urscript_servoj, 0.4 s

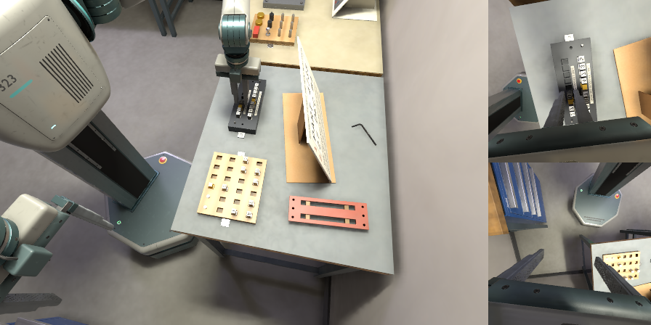R joints 101 57 -77 138 -69 101 -97, 393 -260 1074, 0 0 -100, 0 100 0, 128. L joints 81 72 -97 137 77 -81 -9, 396 347 857, 0 0 -100, 97 26 0, 22. Torso joints 688. Base. Camera 701 -162 1540, -24 38 -89, 89 44 -5
servoj([1.7676, 1.0031, -1.3358, 2.4078, -1.1978, 1.7545, -1.6894]) # right
rq_move(0) # right
servoj([1.4139, 1.2592, -1.6921, 2.3938, 1.3353, -1.4212, -0.1541]) # left
rq_move(211) # left
set_torso([0.688])
set_base([0.000, 0.000, 0.0000])

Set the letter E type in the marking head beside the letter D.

servoj([1.7661, 1.0035, -1.3365, 2.4064, -1.1996, 1.7543, -1.6916]) # right
servoj([1.4705, 1.0701, -1.6763, 2.3388, 1.3995, -1.4638, -0.0295]) # left
set_base([0.000, 0.000, 0.0002])
